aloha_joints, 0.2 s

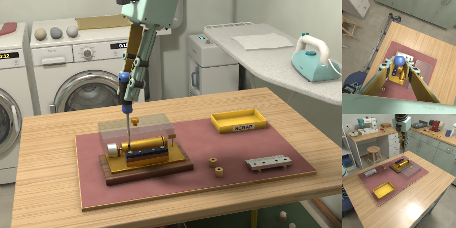R joints 45 29 104 27 42 -81, 657 -472 248, 31 12 -94, 29 -96 -3, 31. Torso joints 145. Camera 755 580 652, -17 -90 -41, -98 20 -3
[0.778, 0.514, 1.814, 0.478, 0.729, -1.418, 0.17, 0.145]

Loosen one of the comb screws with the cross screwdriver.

[0.748, 0.478, 1.878, 0.444, 0.604, -1.097, 0.00, 0.145]
